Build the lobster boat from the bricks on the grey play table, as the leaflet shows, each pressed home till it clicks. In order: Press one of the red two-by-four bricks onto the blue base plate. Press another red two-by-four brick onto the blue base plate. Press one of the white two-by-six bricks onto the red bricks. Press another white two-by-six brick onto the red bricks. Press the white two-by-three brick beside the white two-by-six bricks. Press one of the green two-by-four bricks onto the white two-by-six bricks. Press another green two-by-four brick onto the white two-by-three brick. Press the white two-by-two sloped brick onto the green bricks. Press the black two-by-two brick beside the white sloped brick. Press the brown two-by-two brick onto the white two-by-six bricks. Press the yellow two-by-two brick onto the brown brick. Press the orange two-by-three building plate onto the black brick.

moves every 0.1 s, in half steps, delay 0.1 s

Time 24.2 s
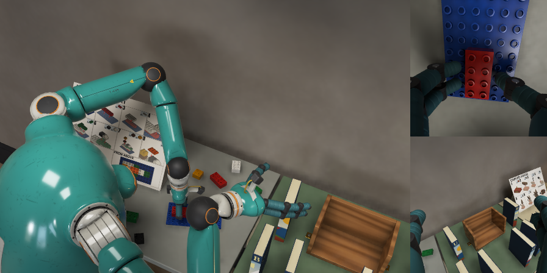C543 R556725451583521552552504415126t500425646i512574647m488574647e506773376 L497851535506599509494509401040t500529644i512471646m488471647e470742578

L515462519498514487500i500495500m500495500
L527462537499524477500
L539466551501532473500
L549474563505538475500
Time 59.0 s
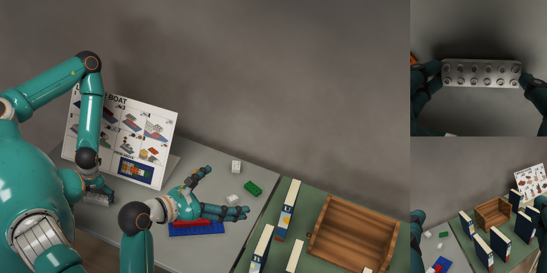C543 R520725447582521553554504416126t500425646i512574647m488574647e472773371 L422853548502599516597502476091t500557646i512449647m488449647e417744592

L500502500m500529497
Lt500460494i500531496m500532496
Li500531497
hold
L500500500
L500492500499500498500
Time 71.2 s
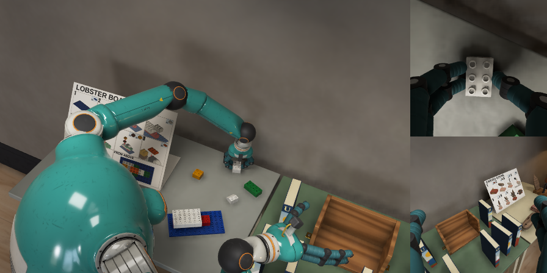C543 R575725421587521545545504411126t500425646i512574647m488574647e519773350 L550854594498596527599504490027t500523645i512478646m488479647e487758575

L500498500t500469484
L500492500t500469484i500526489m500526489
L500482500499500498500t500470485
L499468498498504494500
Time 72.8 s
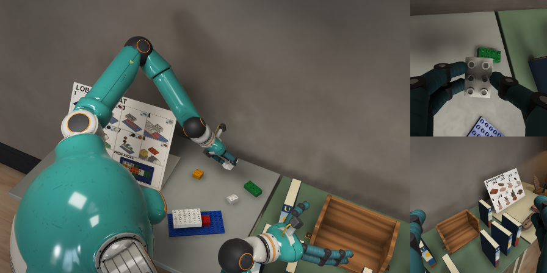C543 R575725421587521545545504411126t500425646i512574647m488574647e518773350 L537822565556581518565471430025t500521644i512479646m488479646e459728592

L460502404524536511500e552480463
L462514407521536517500e563486454
L464522409518536524500e568484443
L466538417513536530500e569490437
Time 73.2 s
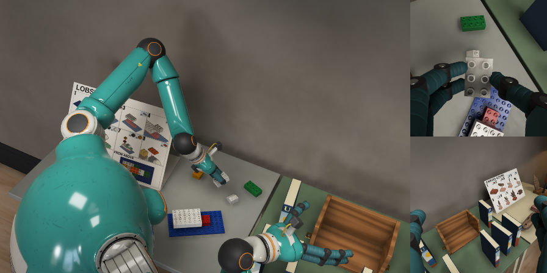C543 R575725421587521545545504411126t500425646i512574647m488574647e519773350 L528823545552584517545490411025t500521644i512479646m488479646e469724585

L472546425509536535500
L478556442504534536500
L484554458499532532500
L491544475496522522500
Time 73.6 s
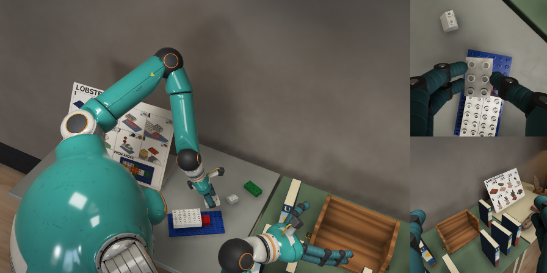C543 R575725421587521545545504411126t500425646i512574647m488574647e519773350 L522834530534594511521504402025t500521644i512479646m488479646e483724572

L496530486496514512500
L498516494499508506500
hold
L500500500498500501500
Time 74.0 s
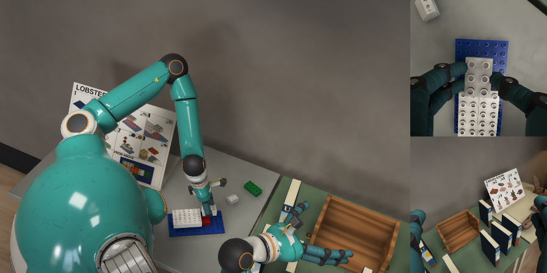C543 R575725421587521545545504411126t500425646i512574647m488574647e519773350 L521840527526596507511504401025t500521644i512479646m488479646e487727568

Le499494496
hold
hold
L499514498504500499500
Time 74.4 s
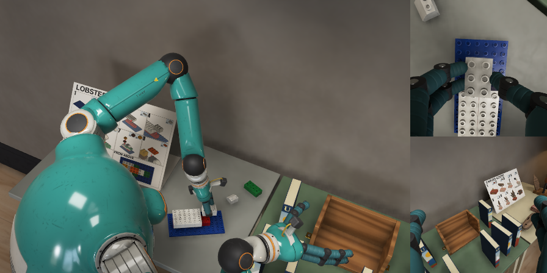C543 R575725421587521545545504411126t500425646i512574647m488574647e519773350 L521839527526596506511503401025t500521644i512479646m488479646e487726568

L498524497508498497500
L495526496
L496520498
L498516501
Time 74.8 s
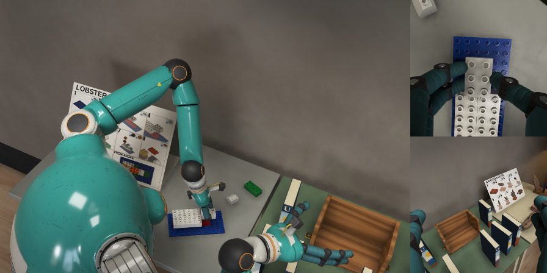C543 R575725421587521545545504411126t500425646i512574647m488574647e519773350 L520843526527596510512507401025t500521644i512479646m488479646e489730566

L500514500
L500512500
L500510500
L500512500502500496500
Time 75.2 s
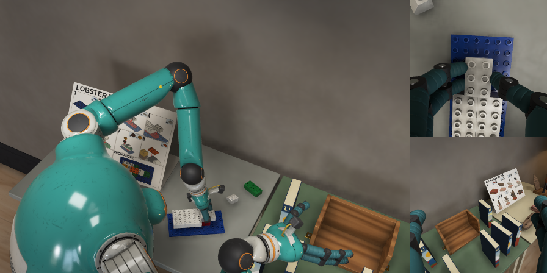C543 R575725421587521545545504411126t500425646i512574647m488574647e519773350 L520847526527596510512507401025t500521644i512479646m488479646e490733567

L497516499506500494500
L497520499506500491500
L497522499504500492500
L497518499504500495500
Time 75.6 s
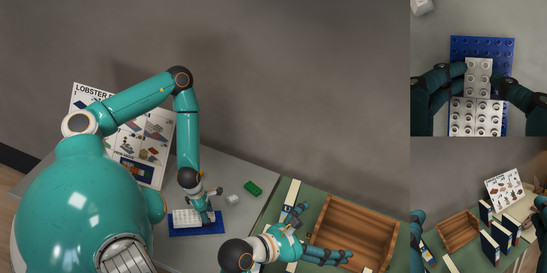C543 R574725421587521545545504411126t500425646i512574647m488574647e519773350 L520848526532594513512509401025t500520644i512478646m488479646e491736566

hold
L498518501
hold
L498516501t500478490i500521493m500521493
L498508501t500492497i500507498m500507498
L498500501503500501500t500501500i500499500m500499500e504496492
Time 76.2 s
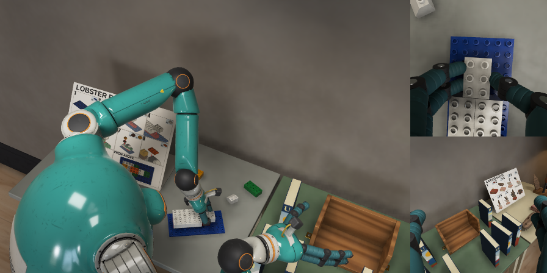C543 R574725421587521545545504411126t500425646i512574647m488574647e519773350 L520848526534593514513511401025t500520643i512478646m488478646e492737566

L498500501t500502500i500498500m500498500e504496492
Lt500503500i500497500m500497500e502498499
Lt500503500i500496500m500497500
Lt500506501i500496500m500496500
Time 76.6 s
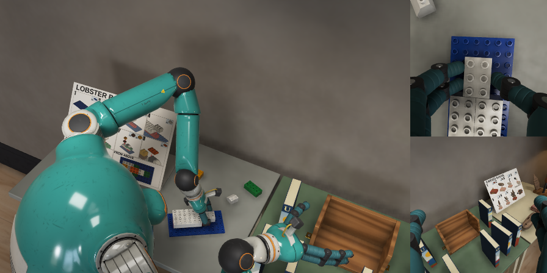C543 R575725421587521545545504411126t500425646i512574647m488574647e519773350 L520848526534593515513512401031t500523644i512475647m488475646e492737565

Lt500506501m500496500
Lt500505501i500498500
L500498500t500503501
L500492500
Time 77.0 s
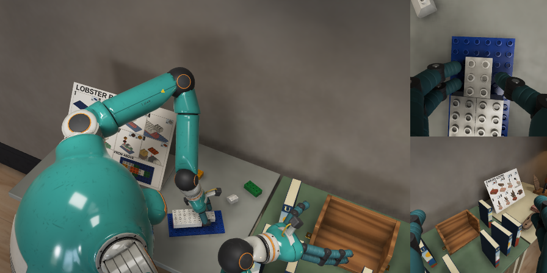C543 R574725421587521545545504411126t500425646i512574647m488574647e519773350 L520848526534593515513512401041t500529644i512471647m488471646e492737565

L501484502499500498500t500505501i500495500m500495500
L508472509497496492500t500513500i500487500m500487500
L519464518494492484500t500520500i500480500m500480500
L538466535490488473500e463494546
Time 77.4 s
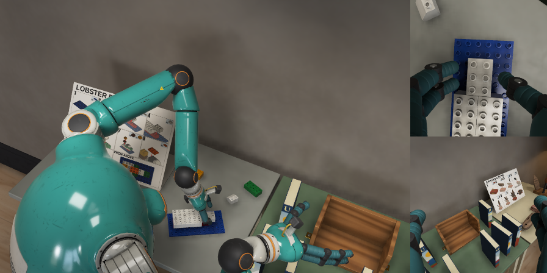C543 R575725421587521545545504411126t500425646i512574647m488574647e519773350 L521845527536592515514511402052t500535646i512466647m488466646e490734567

L553474551487482466500e454512561
L564484563482478469500e451522564
L573492570479474476500e454524554
L576498572480474484500e467518537
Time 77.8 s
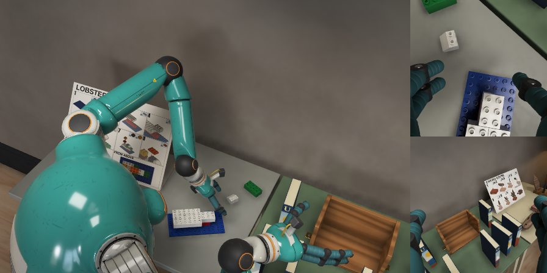C543 R575725421587521545545504411126t500425646i512574647m488574647e519773350 L532838537553584512527496404083t500551645i512451647m488451646e481735578

L579502572483472492500e484510515
L579512572488470503500e512504489
L579516568495468511500e538498463
L571522561505468518500e556506446
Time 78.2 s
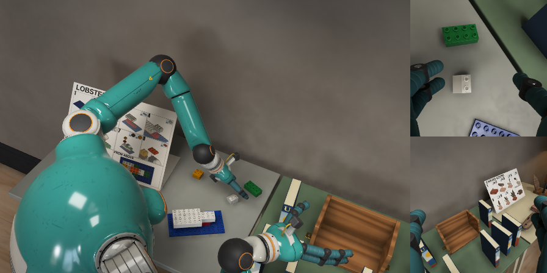C543 R574725421587521545545504411126t500425646i512574647m488574647e519773350 L549839553555582513546483413084t500551645i512450647m488450646e478738582

L564520549513468523500e554526445
L543522532512476521500
L524516518509484513500
L508510509507492507500
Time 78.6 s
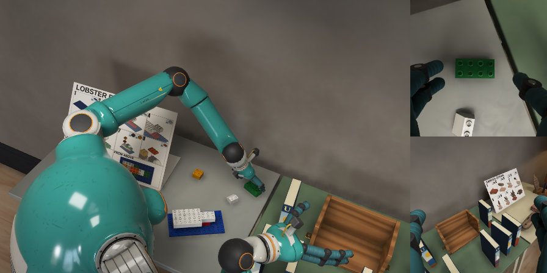C543 R575725421587521545545504411126t500425646i512574647m488574647e519773350 L561843563540588527564494424084t500551645i512450647m488450646e489742571

hold
hold
hold
L503510501494500506500
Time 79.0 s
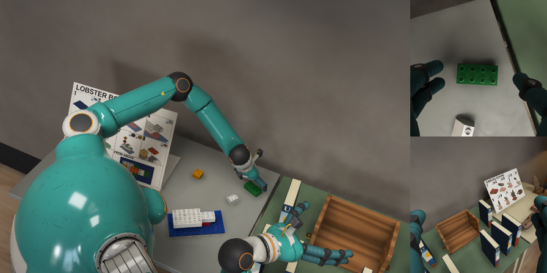C543 R575725421587521545545504411126t500425646i512574647m488574647e519773350 L563845565534588532568500427084t500551645i512450647m488450646e491744569

L504518502490500514500t500494500i500504500m500505500
L505530504484502520500t500493500i500505500m500506500
L506538506482502524500
L504534502485502517500t500498500i500505500m500506500
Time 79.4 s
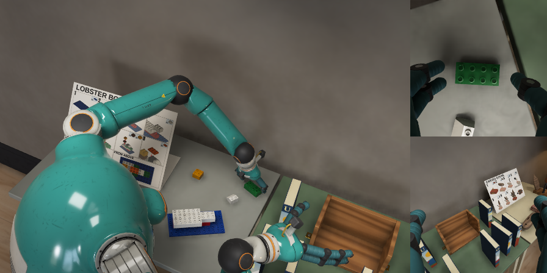C543 R575725421587521545545504411126t500425646i512574647m488574647e519773350 L563848565526593526568501427077t500547645i512453647m488453646e492748569

L502524499491502508500i500505500m500505500
L500512500498500504500t500499500i500505500m500505500
Lt500496500i500505500m500505500
L500500500500500500500t500495500i500505500m500505500
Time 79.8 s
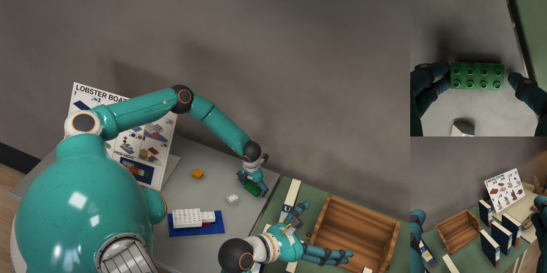C543 R575725421587521545545504411126t500425646i512574647m488574647e519773350 L564854566518596519567502426070t500545645i512458647m488459646e492756568

Lt500495500i500505500m500505500
Lt500495500i500505500m500505500
Lt500499500i500501500m500501500
Lt500486498i500510499m500509499
Lt500473494i500520496m500519496
Lt500464489i500528493m500527493
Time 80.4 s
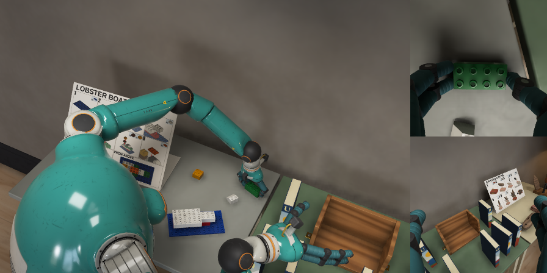C543 R575725421587521545545504411126t500425646i512574647m488574647e519773350 L564854566518597519567502426060t500540645i512463647m488464646e492756568

L500492500m500527493
L500484500t500464488i500529492m500529492
L497472495498504494500
L492464491497508485500
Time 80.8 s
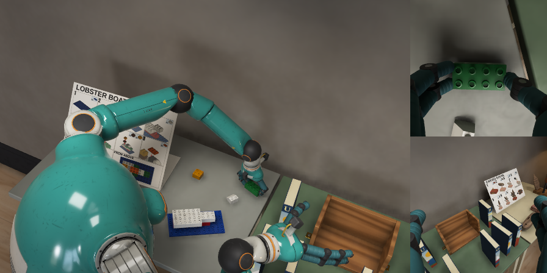C543 R575725421587521545545504411126t500425646i512574647m488574647e519773350 L564853566518597519567502426057t500538645i512463647m488464646e492754568

L481458486498512472500
L471462474498518465500
L460468462500522464500
L456476452502524467500
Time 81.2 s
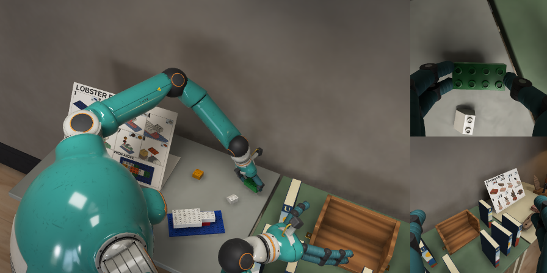C543 R575725421587521545545504411126t500425646i512574647m488574647e519773350 L560844562537592516559490420057t500538645i512463647m488464646e486743576

L451476441507526474500e454512547
L446476433511528481500e467518537
L440478427516530492500e491500508
L439484423519530504500e513482484
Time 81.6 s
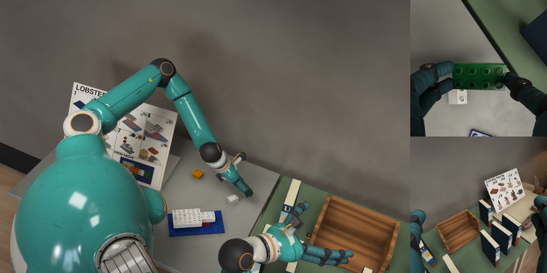C543 R575725421587521545545504411126t500425646i512574647m488574647e519773350 L550838550556582511540484410057t500538645i512463647m488464646e477742584

L442486423517528518500e527464465
L444494429513526530500e536454452
L450496439508524538500e536448445
L457496447503520541500e530448447
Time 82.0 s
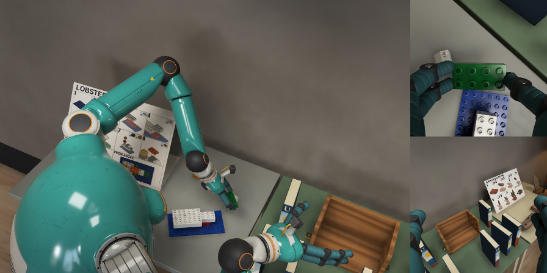C543 R575725421587521545545504411126t500425646i512574647m488574647e519773350 L537836534550586509521498402057t500538645i512463647m488464646e482736578

L471496459499516534500e522462457
L481498472498512526500
L490500485498506516500
hold
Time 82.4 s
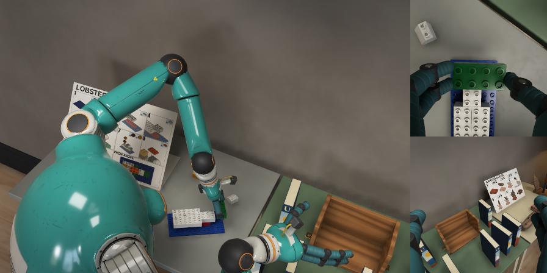C543 R575725421587521545545504411126t500425646i512574647m488574647e519773350 L529835525528596505508503400057t500538645i512463647m488464646e486728569

L500500500498500501500
hold
hold
B494503500
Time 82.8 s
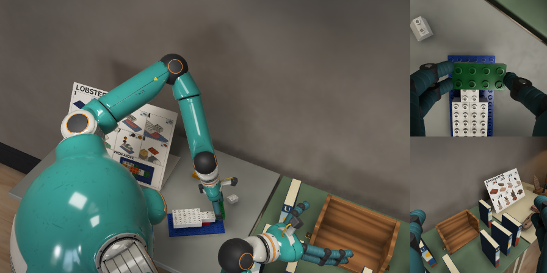C543 R575725421587521545545504411126t500425646i512574647m488574647e519773350 L529835524526597504507502400057t500538645i512463647m488464646e487727569

B482509501
B470516502
B463520502
B466518501
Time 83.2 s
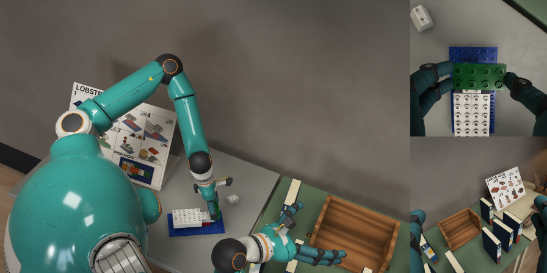C543 R569726421586522545545505411126t500425646i512574647m488574647e512773351 L522836525525597504508502400057t500538645i512463647m488464646e479727569

B477512501
hold
hold
hold
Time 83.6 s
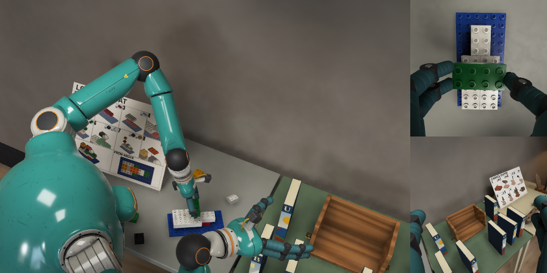C543 R554725423587521545546504411126t500425646i512574647m488574647e500773352 L508835526526596504508502400057t500538645i512463647m488464646e466727571

hold
hold
hold
hold
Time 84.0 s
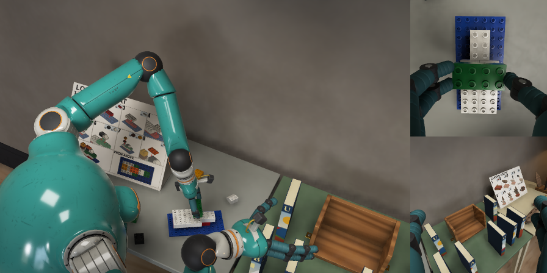C543 R556725423586521546546504411126t500425646i512574647m488574647e501773352 L510835526526597504508502400057t500538645i512463647m488464646e467727570

hold
hold
hold
L499510498
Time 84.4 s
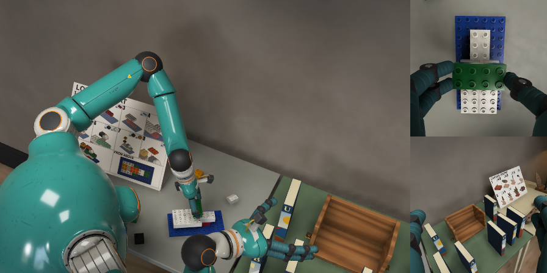C543 R556725423586521546546504411126t500425646i512574647m488574647e501773352 L510835526526597504508502400057t500538645i512463647m488464646e467727570

L501520497502498499500
L500524500
L500522500
L498518501
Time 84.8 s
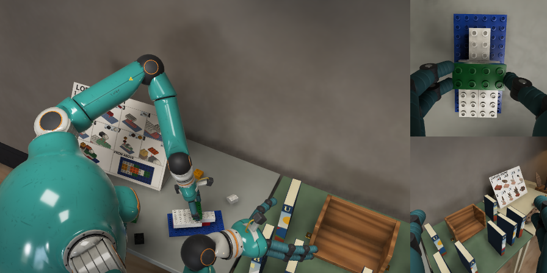C543 R556725423586521546546504411126t500425646i512574647m488574647e501773352 L510838526526596505509503400057t500538645i512463647m488464646e469730570

L500514500
L500510500
L500508500
L500510500502500499500
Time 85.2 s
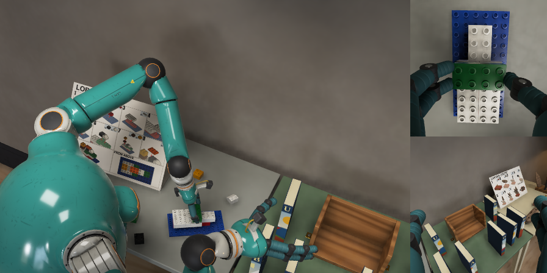C543 R556725423586521546546504411126t500425646i512574647m488574647e501773352 L510842526526596505509503400057t500538645i512463647m488464646e470733570

L500518500
L500522500503500501500
L500528500504500502500
L500526500
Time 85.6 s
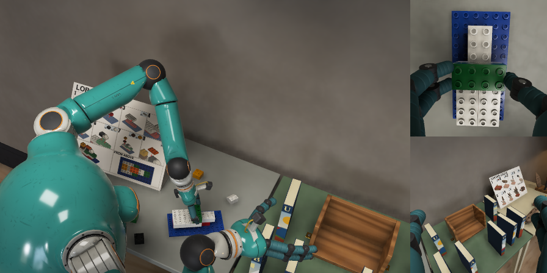C543 R556725423587521546546504411126t500425646i512574647m488574647e501773352 L510843525527596506509504400057t500537645i512463646m488464646e470734569

hold
hold
hold
L498510501t500474494i500523496m500523496
L497500499500500500500t500491499i500508500m500508500
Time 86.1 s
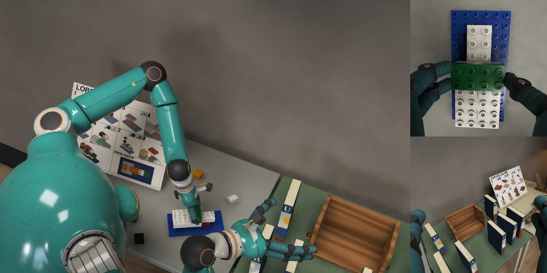C543 R556725423586521546546504411126t500425646i512574647m488574647e501773352 L510843525527596507509505401057t500536644i512462646m488463646e471735569

L497498499t500501500i500499500m500499500e501492494
Lt500502500i500498500m500498500e503494493
Lt500503500i500497500m500497500
Lt500503500i500496500m500497500
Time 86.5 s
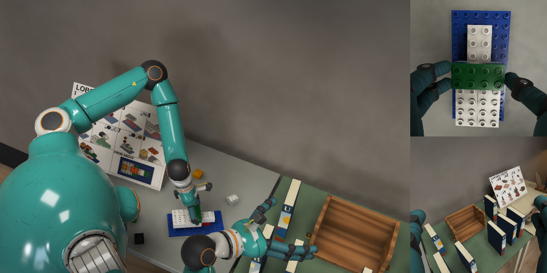C543 R556725423586521546546504411126t500425646i512574647m488574647e501773352 L510843525527596507509505401062t500539645i512460647m488460646e471733568

Lt500508500i500494500m500494500
Lt500506501i500496500m500495500
hold
L500500500
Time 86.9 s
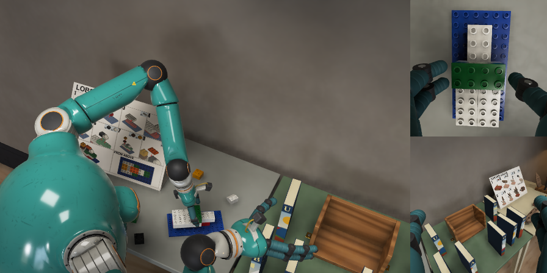C543 R556725423587521546546504411126t500425646i512574647m488574647e501773352 L510843525527596507509505401074t500546645i512455647m488455647e471733568

L500492500
L497482499t500496500i500504500m500504500
L484470501501502504500t500489500i500511500m500511500
L466464503501504509500t500491500i500506500m500507500
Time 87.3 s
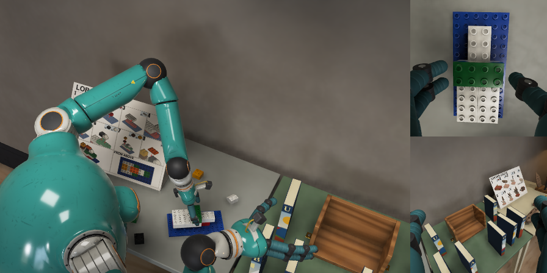C543 R556725423586521546546504411126t500425646i512574647m488574647e501773352 L509840525527596507509505401071t500544646i512456647m488456646e470732569

L441466505501508516500t500498500i500502500m500502500
L417472509503512522500t500498500i500502500m500502500
L403484509502514525500t500485497i500512498m500512498e474468512
L396494509500514526500t500497500i500503500m500503500e477478513
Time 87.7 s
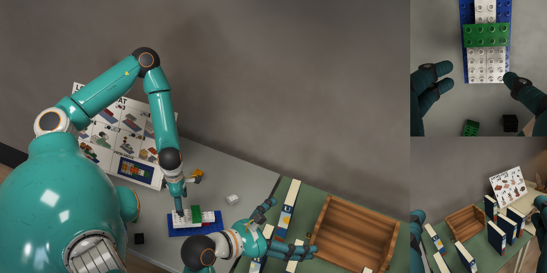C543 R556725423586521546546504411126t500425646i512574647m488574647e501773352 L497834526517598507503507400060t500539646i512462647m488462647e465724571

L393502509499514527500t500492499i500506499m500506500e481490515
L393512509500514529500t500505501i500498501m500497501e488504515
L397520508499514527500e496514512
L403530509499512527500m500498500e502524511
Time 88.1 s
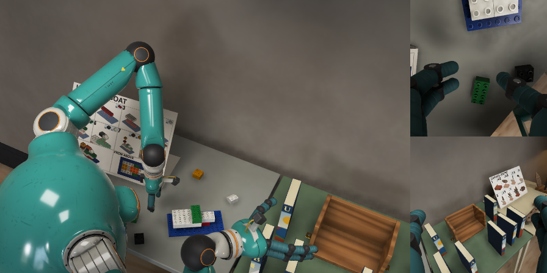C543 R556725423587521546546504411126t500425646i512574647m488574647e501773352 L471834529497600507489506401047t500531645i512468646m488468646e461722574

L412540508496512527500i500499500m500499500e510538508
L427540505497512524500t500501500e513540506
L445538503498508518500e515540504
L468524502499506510500
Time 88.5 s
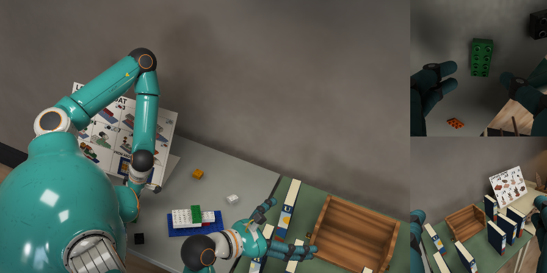C543 R556725423586521546546504411126t500425646i512574647m488574647e501773352 L453843530479598506480501402051t500535645i512466647m488466646e463728577

L487512502
hold
hold
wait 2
L501512497
